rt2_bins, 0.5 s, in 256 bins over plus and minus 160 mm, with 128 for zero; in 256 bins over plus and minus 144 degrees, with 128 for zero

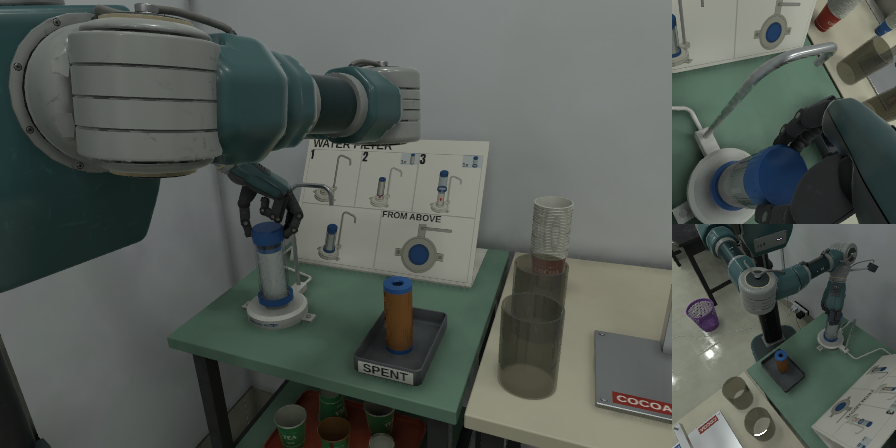R 410 137 173, -7 8 -99, 73 -68 -11, 51, tips 15 12 124, 24 77 125, 7 78 125, -10 43 56, -22 42 51. Camera -128 -504 499, 70 62 -37, 64 -76 -7

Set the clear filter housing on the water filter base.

0 127 127 128 128 128 114 160 128 128 128 128 128 128 128 128 128 128 128 128 128 128 128
